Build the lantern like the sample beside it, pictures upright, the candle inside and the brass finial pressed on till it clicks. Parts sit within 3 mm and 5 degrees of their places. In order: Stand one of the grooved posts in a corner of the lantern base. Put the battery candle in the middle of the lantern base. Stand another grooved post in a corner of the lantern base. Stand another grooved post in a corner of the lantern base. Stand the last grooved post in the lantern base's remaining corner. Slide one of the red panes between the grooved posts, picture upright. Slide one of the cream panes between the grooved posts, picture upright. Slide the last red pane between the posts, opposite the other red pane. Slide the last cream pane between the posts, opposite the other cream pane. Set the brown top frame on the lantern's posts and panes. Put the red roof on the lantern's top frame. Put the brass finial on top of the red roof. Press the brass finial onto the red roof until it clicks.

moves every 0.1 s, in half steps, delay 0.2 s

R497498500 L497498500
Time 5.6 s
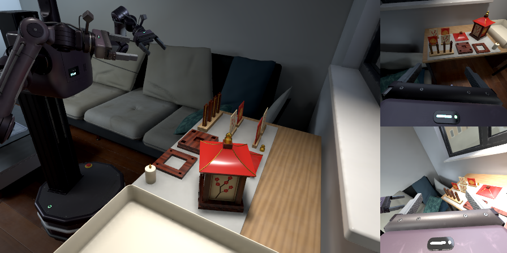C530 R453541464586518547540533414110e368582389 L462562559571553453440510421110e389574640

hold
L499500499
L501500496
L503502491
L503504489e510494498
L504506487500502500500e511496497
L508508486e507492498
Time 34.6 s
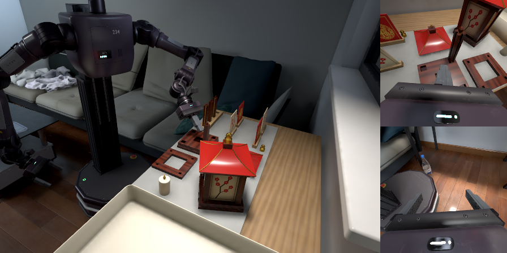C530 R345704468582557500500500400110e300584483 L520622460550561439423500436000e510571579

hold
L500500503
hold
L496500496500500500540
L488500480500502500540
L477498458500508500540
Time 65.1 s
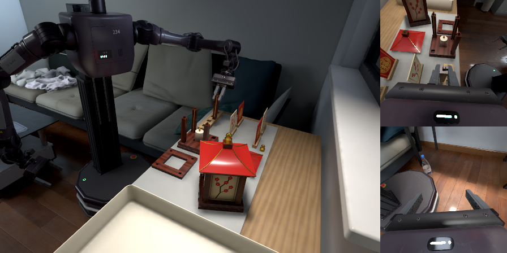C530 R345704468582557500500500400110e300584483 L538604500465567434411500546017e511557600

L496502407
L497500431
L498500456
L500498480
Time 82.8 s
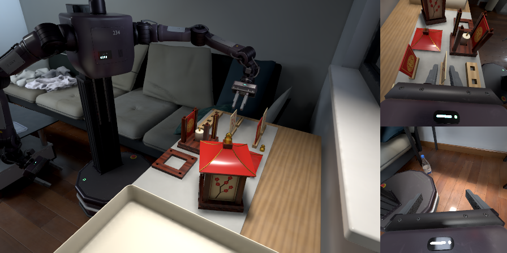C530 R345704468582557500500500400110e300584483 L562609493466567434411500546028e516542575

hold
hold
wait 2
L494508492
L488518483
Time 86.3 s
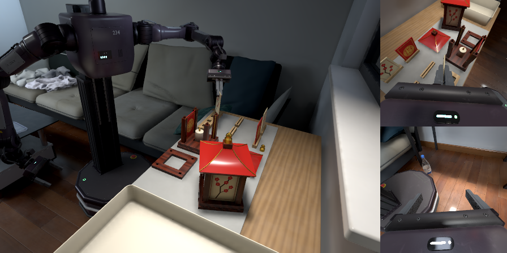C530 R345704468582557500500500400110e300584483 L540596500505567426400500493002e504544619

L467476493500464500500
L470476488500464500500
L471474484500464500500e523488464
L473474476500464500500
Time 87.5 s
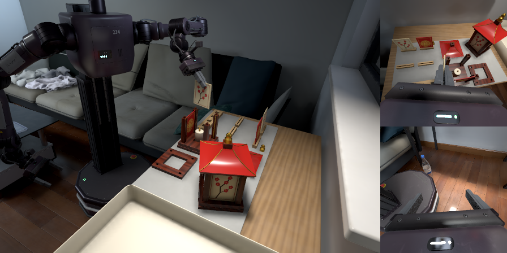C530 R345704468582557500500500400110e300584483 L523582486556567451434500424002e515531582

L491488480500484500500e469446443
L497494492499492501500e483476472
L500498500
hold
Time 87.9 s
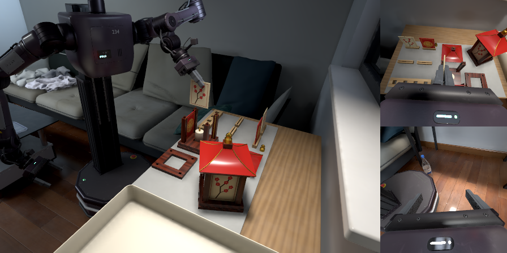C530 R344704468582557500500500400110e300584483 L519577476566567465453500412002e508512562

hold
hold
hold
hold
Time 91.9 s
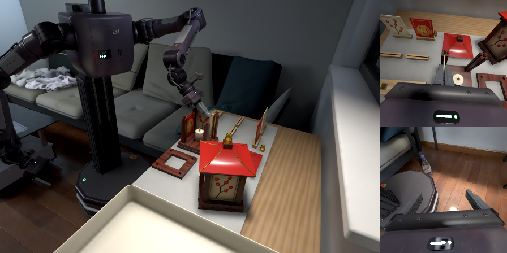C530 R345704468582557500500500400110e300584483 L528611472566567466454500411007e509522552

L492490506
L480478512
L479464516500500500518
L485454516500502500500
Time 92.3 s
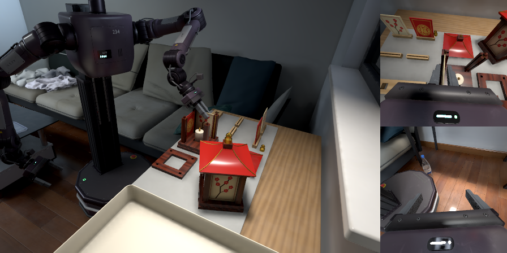C530 R345704468582557500500500400110e300584483 L527610472566567466454500411016e509522552

L503458520500506500500e502474538
L525474532500514500500e513482573
L545488546500524500500e522500616
L559498560500532500500e518516651
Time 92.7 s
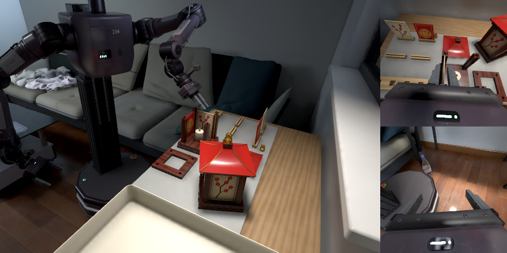C530 R345704468582557500500500400110e300584483 L524602475565567464452500412024e509517557

L563504567499536501500e506538670
L561502567499538501500e492566670
L561502567500538500500e476586655
L565504568499538499500e465584625
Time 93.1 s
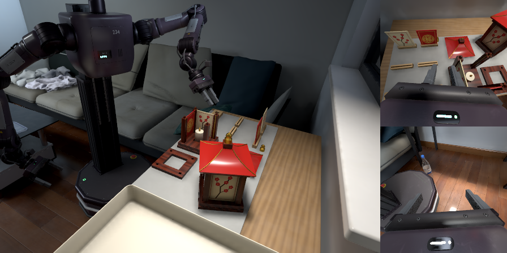C530 R345704468582557500500500400110e300584483 L536601487556567451434500425034e512520588

L566504570499538499500e461570598
L565502571501538499500
L563504570501538499500
L562502568500538500500
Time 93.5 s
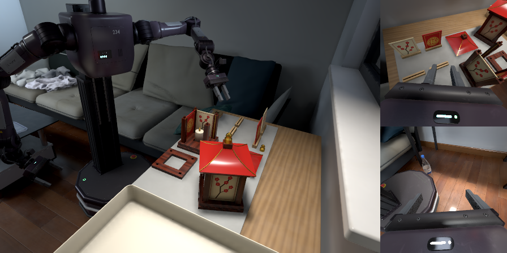C530 R345704468582557500500500400110e300584483 L550601501540567437416499446034e505537616

L561504570500538500500
L561504570500538500500
L561504570500538500500
L559502568500538500500
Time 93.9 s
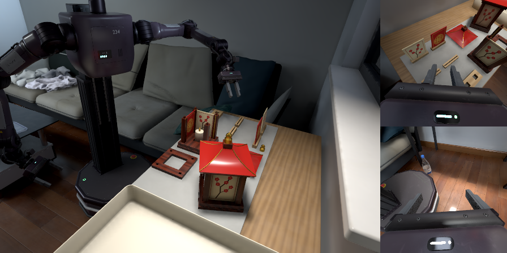C530 R345704468582557500500500400110e300584483 L565602516521567429404500472034e501541622

L556504568500536500500
L555502564500532500500
L545500554500526500500
L532496536500520500500
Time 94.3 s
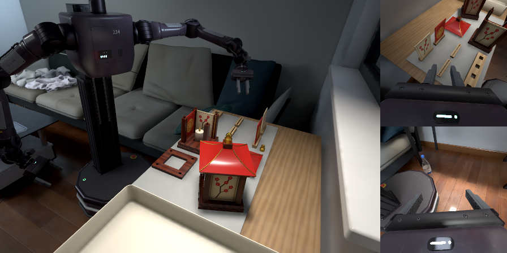C530 R345704468582557500500500400110e300584483 L578604531500567426400500500034e507538613

L517496522500512500500
hold
L499498504
hold
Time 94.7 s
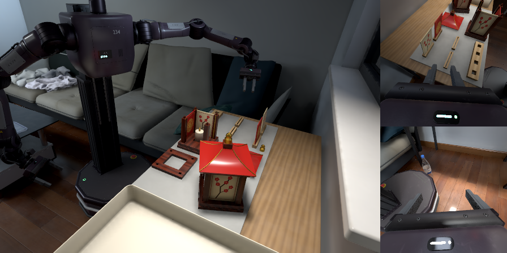C530 R345704468582557500500500400110e300584483 L586604540488567427401500516034e513537599

hold
hold
hold
L496498499
hold
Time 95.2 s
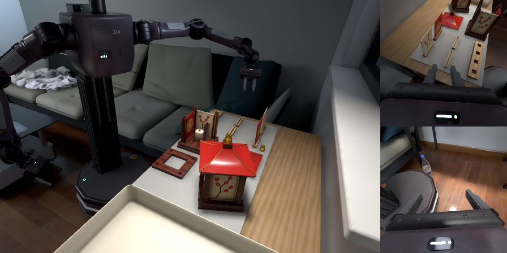C530 R345704468582557500500500400110e300584483 L586604540488567427401500516034e513537599

L496496499
hold
hold
B500500499
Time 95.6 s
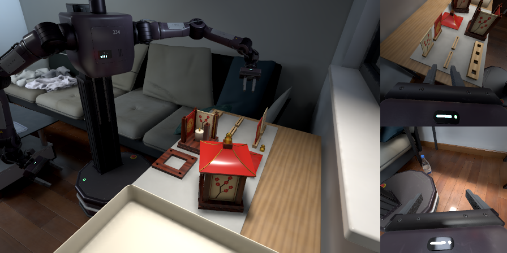C530 R345704468582557500500500400110e300584483 L586604540488567427401500516034e513537599

B502502491
B506506475
B510511458
B513515445
L503502500 B516517437
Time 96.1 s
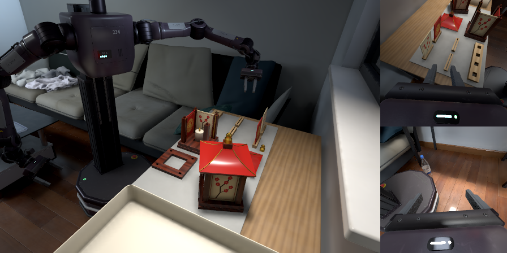C530 R344704469582557498498500400110e299584486 L586603536487567427402500517034e516537595

B516517436
B515516441
B512513450
B508509463
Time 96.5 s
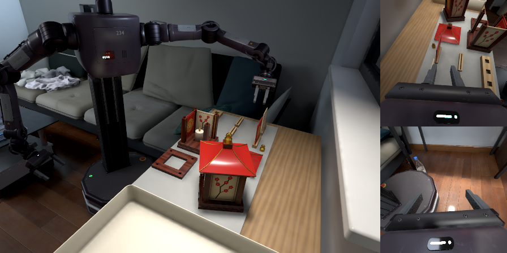C530 R339704479580558482479500402110e299584503 L590604497472567431407499537034e531537571

B504504481
L496494504499500499500
L496496504
hold
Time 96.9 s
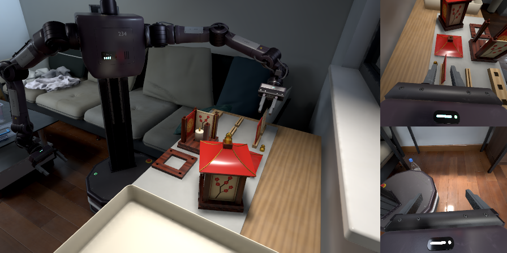C530 R337704485577557473467500405110e300584514 L589604474465567435412499547034e538536555

hold
hold
hold
hold
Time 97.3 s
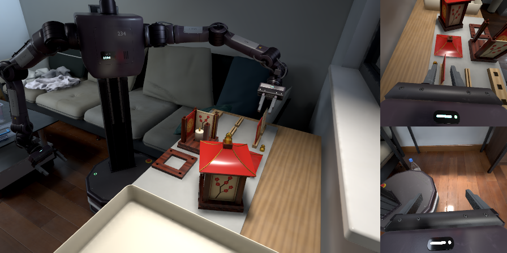C530 R337704485577557473468500405110e300584514 L588604475465567434412500547034e538537555

L497500500
L496510496
L494520492
L493530487500498500500
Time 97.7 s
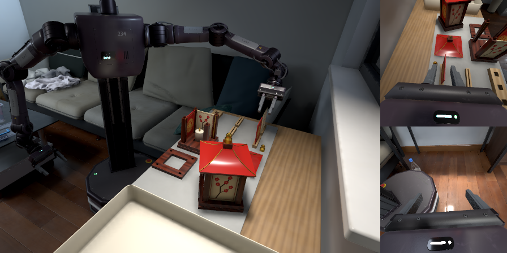C530 R337704485577557473468500405110e300584514 L588604475465567434412500547034e538537555

L490534482
L487532479
L485528475
L485524478
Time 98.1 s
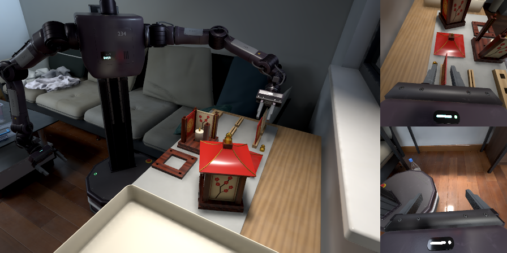C530 R337704485577557473468500405110e300584514 L587611471465567434411500546034e538540554

L488516483
L491508492
hold
hold
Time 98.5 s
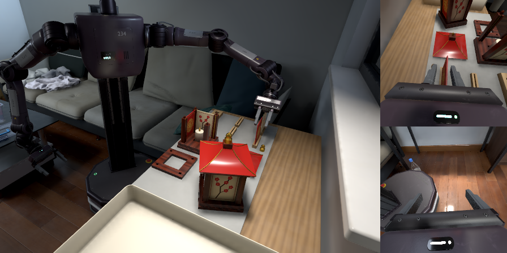C530 R337704485577557473468500405110e300584514 L584616467465567434411500546034e538543551

L500498503500500500466
hold
L499498501
hold
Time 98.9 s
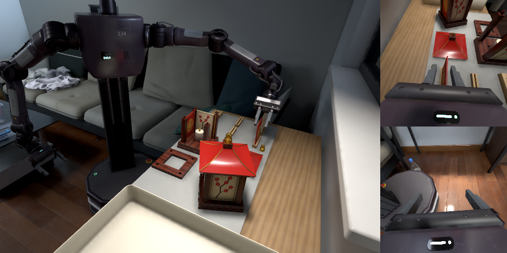C530 R337704485577557473468500405110e300584514 L584617467465567434411500546034e538544551

hold
hold
L499494501
L499480501
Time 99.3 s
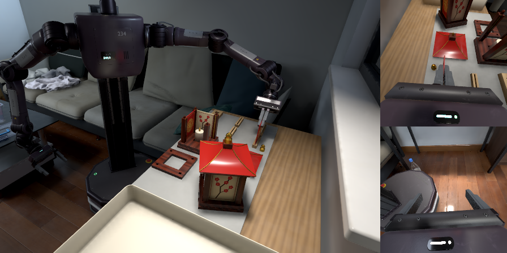C530 R337704485577557473468500405110e300584514 L584617467465567434411500546002e538544551

L497462500
L490438499
L479422499
L456422497
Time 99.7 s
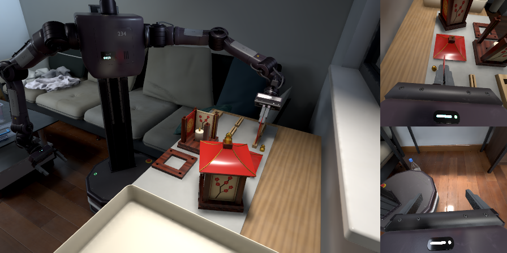C530 R337704485577557473468500405110e300584514 L584611467465567434411500546002e538541552

L433432494
L415442490
L408452489
L405456489
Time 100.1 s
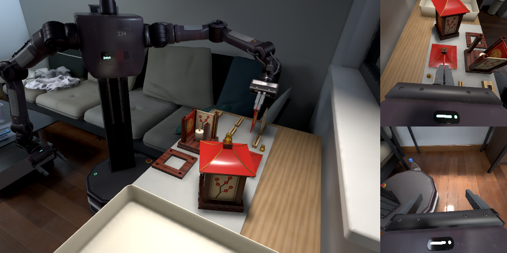C530 R337704485577557473468500405110e300584514 L576597466466567434411500546002e538534562

L405456489
L405456489
L406456490
L412458490
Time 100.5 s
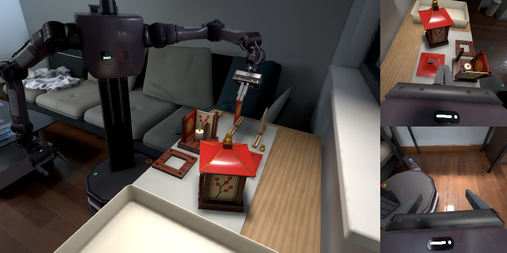C530 R337704485577557473468500405110e300584514 L553586463466567434411500546002e536535574

L421464493
L441472495
L462482496
L482490499
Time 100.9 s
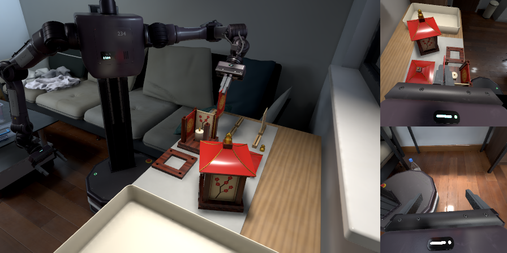C530 R337704485578557473468500405110e300584514 L535578461466567434411500546002e535537579

hold
L499498501
hold
hold
hold
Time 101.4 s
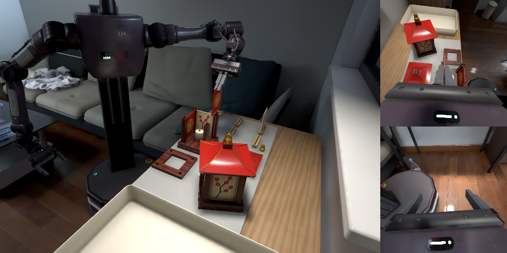C530 R337704485577557473468500405110e300584514 L532576460466567434411500546002e535537580

L500500503
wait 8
L493498490
L485500478
L482502469
L481504468499498499500
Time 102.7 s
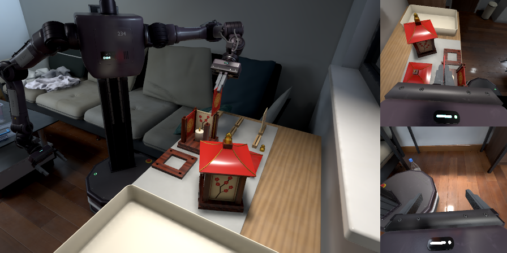C530 R337704485577557473468500405110e300584514 L531577460465567434411500546002e535537579

L487512479
L493520493
L499520499
L499518501
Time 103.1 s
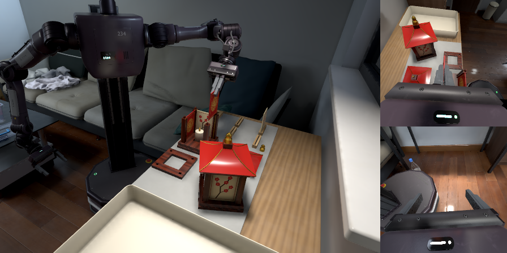C530 R337704485577557473468500405110e300584514 L528578453466567434411500546002e536535574

L499510501
hold
hold
L500516503
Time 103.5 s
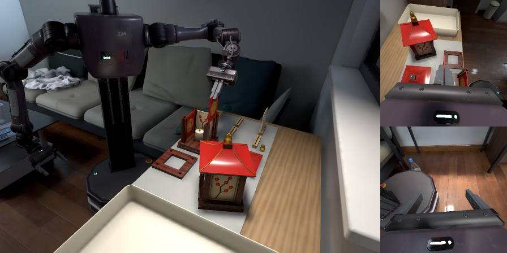C530 R337704485577557473468500405110e300584514 L528582453466567433411500545002e536536574

L500538503
L500562503e500502497
L501576501
L501582501
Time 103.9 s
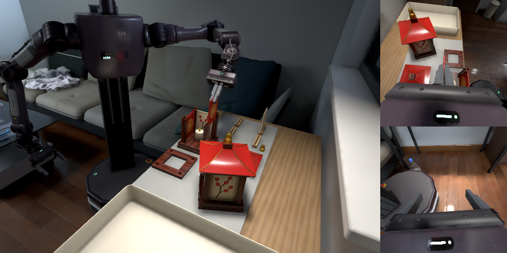C530 R337704485578557473468500405110e300584514 L528587453466567434411500546002e537536574

L500582503
L499564501
L500544503500502500500
L500520503
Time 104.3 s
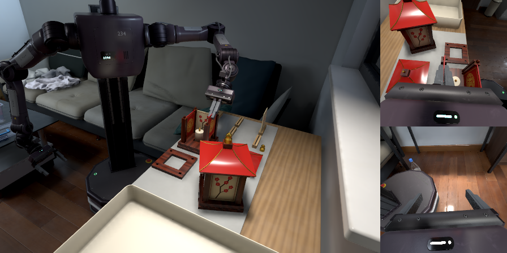C530 R337704485577557473468500405110e300584514 L528604453466567434411500546002e537538572

L499504501
hold
hold
L499500501500500500514
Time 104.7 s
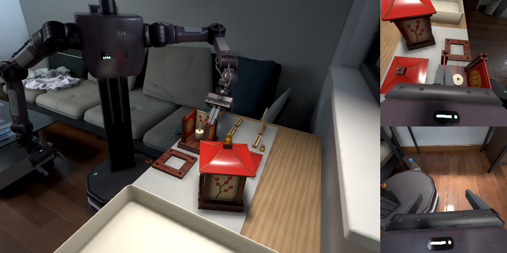C530 R337704485578557473468500405110e300584514 L528610453465567434411500546002e537539570

hold
hold
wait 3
L503490508
L507480521
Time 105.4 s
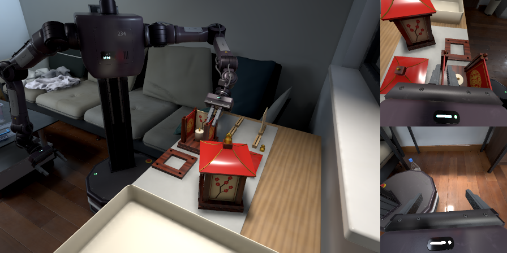C530 R337704485578557473468500405110e300584514 L528610453465567434411500546016e537539570

L510462524500500500512
L510444521
L514440520
L526446522
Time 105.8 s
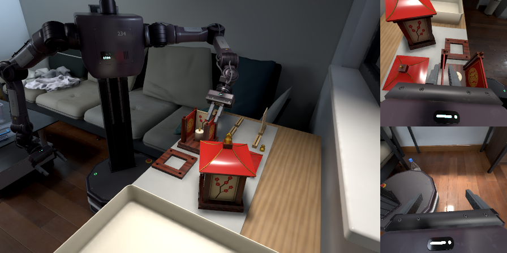C530 R337704485578557473468500405110e300584514 L529606456466567434411500546028e537539574

L546462530
L566484541
L579504551
L584514557
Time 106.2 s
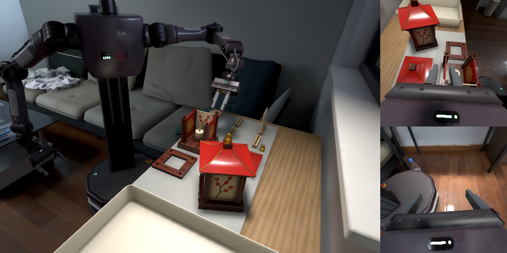C530 R337704485578557473468500405110e300584514 L536595461466567434411500546028e535539579

L587518556
L586520555
L584520554
L583520555
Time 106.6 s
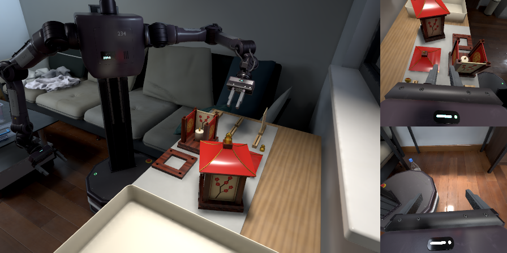C530 R337704485578557473468500405110e300584514 L552597471465567434411500546028e535541582

L584518557
L586518555e511482455
L586520555
L586518555
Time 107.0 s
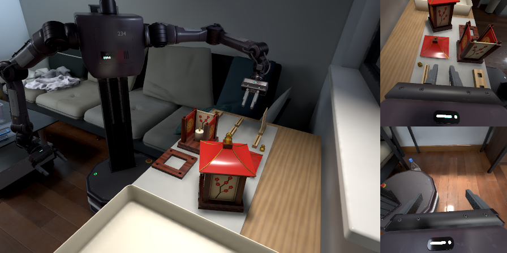C530 R337704485577557473468500405110e300584514 L573602484465567434411500546028e536540577

L584518554
L580514550
L563512541
L543510530
